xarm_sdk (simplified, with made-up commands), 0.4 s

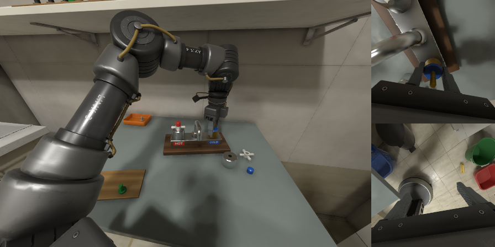R 400 -377 118, 0 0 -100, 0 -100 0, 110. L 579 176 78, 0 0 -100, 100 -8 0, 41. Base. Head 31 29. Camera 128 46 368, 75 45 -49, 51 -86 0
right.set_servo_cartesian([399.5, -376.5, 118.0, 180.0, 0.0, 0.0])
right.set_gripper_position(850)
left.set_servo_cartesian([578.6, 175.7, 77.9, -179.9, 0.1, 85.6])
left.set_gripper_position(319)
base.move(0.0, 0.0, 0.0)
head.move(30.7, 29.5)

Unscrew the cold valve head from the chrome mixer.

right.set_servo_cartesian([399.5, -376.7, 117.9, 180.0, 0.0, -0.1])
left.set_servo_cartesian([578.5, 175.6, 77.9, -179.8, 0.0, 132.6])
left.set_gripper_position(209)
base.move(-0.1, 0.0, 0.0)
